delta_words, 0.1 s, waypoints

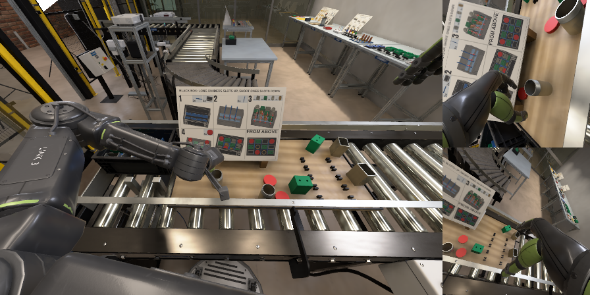R 356 123 244, 0 100 0, 17 0 98, 96, tips 15 -12 123, 21 106 124, 4 106 125, -13 107 122, -28 104 102. L -48 454 316, -31 92 24, -65 -2 -76, 40, tips 15 -9 125, 15 -84 126, 6 -44 75, -10 -40 66, -21 -39 60. Base. Head 10 47. Camera 559, 0 73 68, 100 0 0

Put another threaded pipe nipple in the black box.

R right 1 down 1t500500500 L right 34 down 15 near 2 tipaway 3 cw 9 tipleft 1 close 1t499500500i500500500m500501499r500500499l500500499 B500500500 E499500
